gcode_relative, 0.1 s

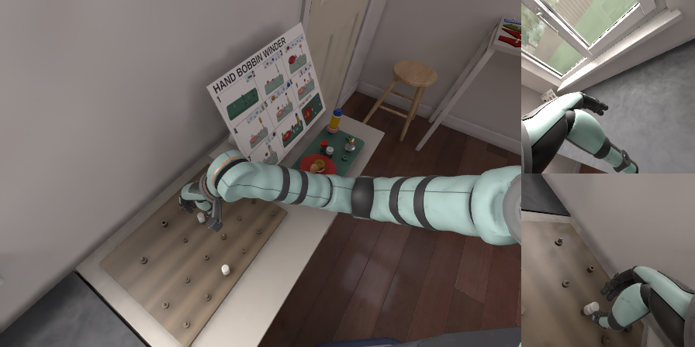R 508 -448 67, 0 0 -100, 88 -48 0, 26, tips 12 20 104, 20 59 105, 5 58 105. L 538 159 318, 0 0 -100, -100 0 0, 81, tips 13 10 103, 18 -89 104, 3 -90 105. Base. Camera 402 -136 612, -7 -60 -79, -100 8 3

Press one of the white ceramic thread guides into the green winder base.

T2 G91 G1 X-0.4 Y0.0 Z0.2
